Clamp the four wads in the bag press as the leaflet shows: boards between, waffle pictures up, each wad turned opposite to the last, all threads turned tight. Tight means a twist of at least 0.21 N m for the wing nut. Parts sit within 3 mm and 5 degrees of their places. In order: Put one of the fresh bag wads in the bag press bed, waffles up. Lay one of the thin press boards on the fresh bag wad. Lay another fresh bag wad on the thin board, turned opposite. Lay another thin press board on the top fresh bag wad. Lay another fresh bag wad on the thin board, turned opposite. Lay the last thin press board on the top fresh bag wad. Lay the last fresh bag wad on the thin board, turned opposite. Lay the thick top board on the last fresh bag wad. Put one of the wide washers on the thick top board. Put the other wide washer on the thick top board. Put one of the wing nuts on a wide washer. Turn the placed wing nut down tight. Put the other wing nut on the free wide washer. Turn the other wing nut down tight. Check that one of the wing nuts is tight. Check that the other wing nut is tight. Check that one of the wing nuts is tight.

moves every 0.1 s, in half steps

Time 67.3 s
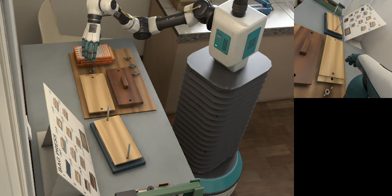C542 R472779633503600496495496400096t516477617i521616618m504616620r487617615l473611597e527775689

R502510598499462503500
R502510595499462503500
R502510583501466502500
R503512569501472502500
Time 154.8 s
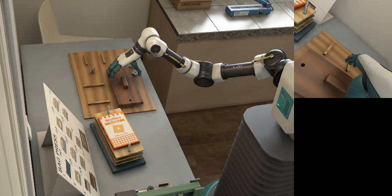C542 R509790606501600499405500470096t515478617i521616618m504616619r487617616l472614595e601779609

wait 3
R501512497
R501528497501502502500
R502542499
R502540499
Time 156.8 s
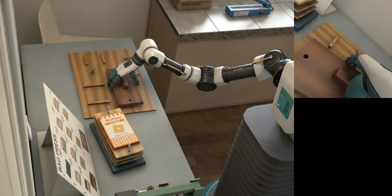C542 R508804606500600501404500471096t515480619i521612621m504612622r487612619l472609599e605785608

Rt500500499i500499500m500500499r500496503l500496503
Rt500505501i500497501m500500499
Rt500511503i500494502m500498500r500497501
Rt500513504i500493502m500497501r500496501
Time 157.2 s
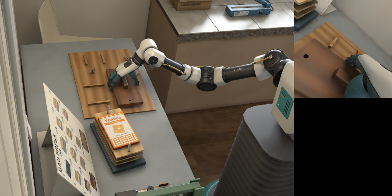C542 R509804606500600501404500471096t515483620i521611621m504611622r487611620l472606601e605785608

Ri500491503m500496502r500495501l500498501
Rt500511503
R502498499
Rt499511502m500496501r501496501
hold
R502494499
R502488499
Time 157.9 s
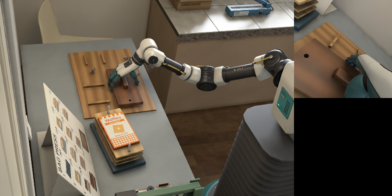C542 R509804606501600501404501471096t516485621i521612621m504611622r488611620l472604602e605784608

R501482497
R502474499
R503464498t497509502i500489504m500495501
R504458500
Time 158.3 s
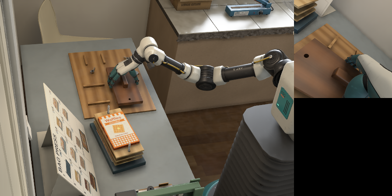C542 R508801606500600501404500471096t516485621i521612621m504611622r488611620l472604602e605783609

R503448498
R502440496
R501422490
R501410478500498500500
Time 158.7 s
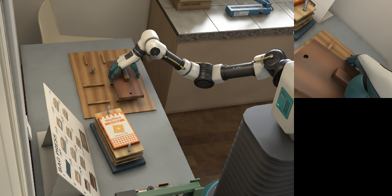C542 R508790605500600501404500471096t516484621i521612621m504611623r488611620l472604602e601779608

R500404458
R501408441500498500500
R500410427500496500500
R499412426
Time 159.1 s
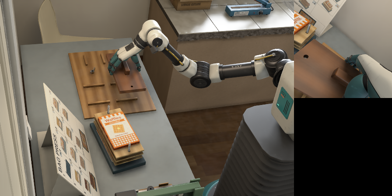C542 R508772595500600501405500469096t516484621i521612621m504611623r488611620l472604602e594772598

R499414423500496500500
R500418420500496500500t497509502m501496501
R499436411500496500500
R498458402500496500500
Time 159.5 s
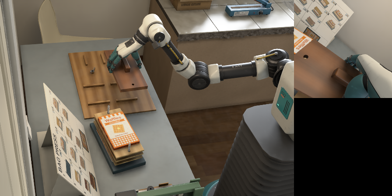C542 R507758579500600501406500467096t515484621i521611621m504611623r488611620l472604602e588762583

R498478391500494500500
R497488389500494500500
R497494389500494500500
R498498391
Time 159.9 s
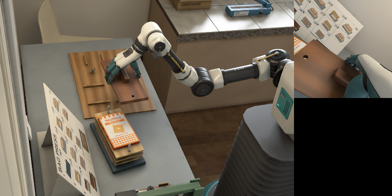C542 R506756557501600501407501463096t515484621i521611621m504611623r488611620l472604602e588758567

R499508392499496503500
R499520392499494503500
R498532398500494500500
R498538402500496500500
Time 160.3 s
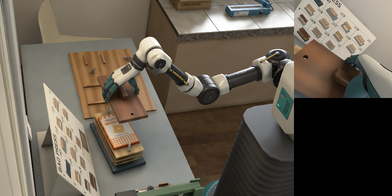C542 R506760536500600500408500460096t515484621i521611621m504611623r488611620l472604602e592757554

R499540416500496500500
R500538432
R501534452
R502530468499498503500r500495502
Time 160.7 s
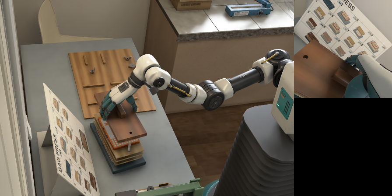C542 R505769521501600501409501458096t515484621i521611621m504611623r488611620l472604602e595757547

R504518483t499509502
hold
Rt499508501r500493502
hold
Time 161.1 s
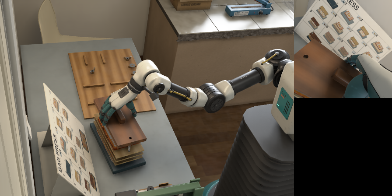C542 R505772519500600500409500458096t516484621i521611621m504611623r488611620l472604602e596759546

hold
R501504502500500496500
R499514503499500494500
R501516502
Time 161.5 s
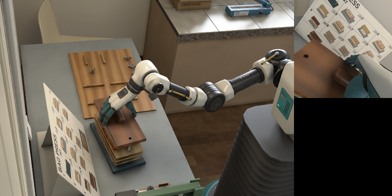C542 R505774520502600500409502458096t516484620i521611621m504611623r488610620l472604602e595758547

R503510501499500498500
R504506500
R504504500t497508502i499489504r500494502
R503504498
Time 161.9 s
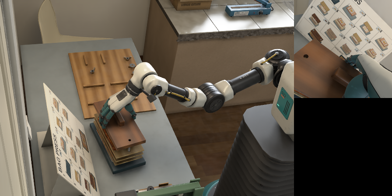C542 R505777520503600499409502458096t516484620i521611621m504611623r487610620l472604602e596760548

R503502498
hold
hold
hold
